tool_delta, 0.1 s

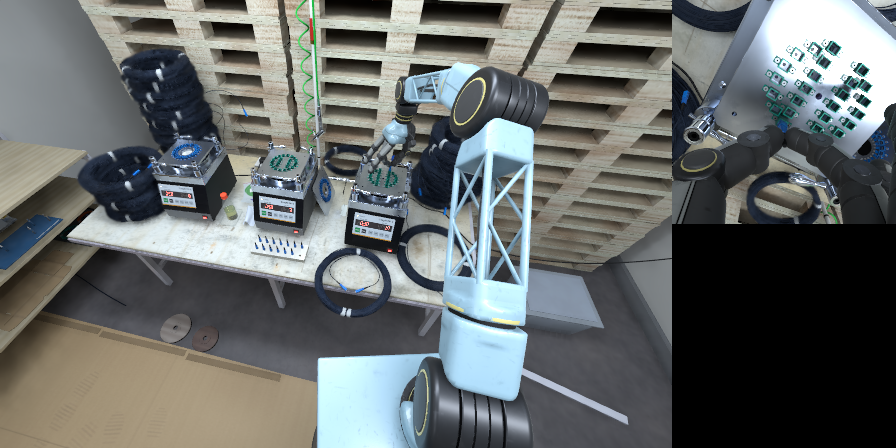R 223 662 891, -7 100 -2, -96 -7 -26, 0, tips 0 -12 174, 30 99 175, 0 10 177, -30 99 175. Base. Head -2 50. Camera 988, 0 76 65, 100 0 0

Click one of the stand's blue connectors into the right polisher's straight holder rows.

R500499512500500500500t500509496i500500500m500485493r500500500 B500500500
